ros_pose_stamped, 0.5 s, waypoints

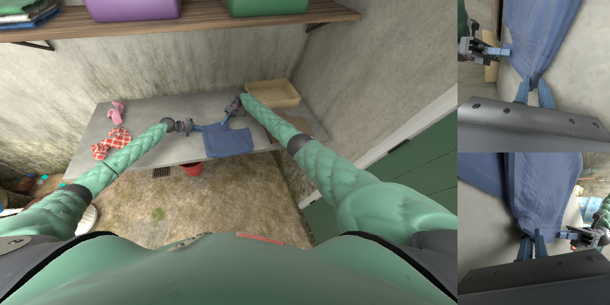R 861 41 850, -48 59 -65, -57 36 74, 6. L 817 182 844, 34 -78 -53, -22 48 -85, 18. Base. Head 0 55. Camera 138 4 1571, 57 0 -82, 0 -100 0
right_pose: {position: {x: 0.8606, y: 0.0410, z: 0.8497}, orientation: {x: 0.396, y: -0.818, z: -0.406, w: 0.098}}
right_gripper: {position: 0.0064}
left_pose: {position: {x: 0.8169, y: 0.1816, z: 0.8441}, orientation: {x: -0.182, y: 0.855, z: -0.476, w: 0.099}}
left_gripper: {position: 0.0178}
base: {forward: 0.0000, left: 0.0000, turn_left: 0.000}
head: {pan: 0.000, tilt: 0.960}

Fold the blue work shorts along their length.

right_pose: {position: {x: 0.8591, y: 0.0407, z: 0.8545}, orientation: {x: 0.395, y: -0.818, z: -0.406, w: 0.098}}
right_gripper: {position: 0.0184}
left_pose: {position: {x: 0.8171, y: 0.1814, z: 0.8497}, orientation: {x: -0.181, y: 0.855, z: -0.475, w: 0.099}}
head: {pan: 0.003, tilt: 0.959}
